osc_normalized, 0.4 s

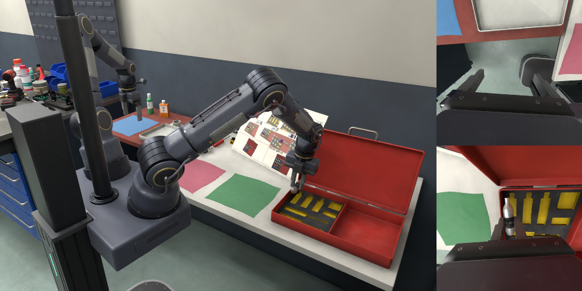R 535 -354 79, -2 10 -99, 21 -97 -10, 20. L 360 444 196, 0 0 -100, 0 -100 0, 110. Base. Camera -366 -856 741, 63 63 -45, 70 -71 -2

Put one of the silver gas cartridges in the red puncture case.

[0.004, -0.042, -0.002, 0.001, 0.005, -0.075, 0.99, 0.000, 0.000, 0.000, 0.000, 0.000, 0.000, -1.00, 0.000, 0.000, 0.000]
